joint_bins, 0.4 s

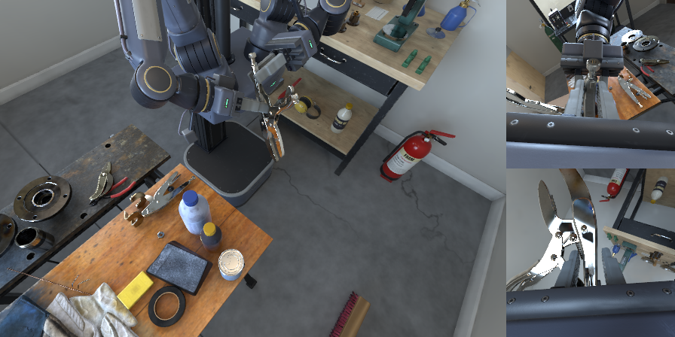R joints 37 -4 -9 115 50 80 24, 357 -296 321, 51 76 -41, -82 29 -49, 30. L joints -26 38 28 95 60 30 46, 332 -278 377, -15 -95 -29, -80 28 -52, 17. Torso joints 516. Camera 579 -636 717, -28 44 -86, 77 63 7

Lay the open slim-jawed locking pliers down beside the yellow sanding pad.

128 128 128 128 128 128 128 0 128 128 128 128 128 128 128 0 128
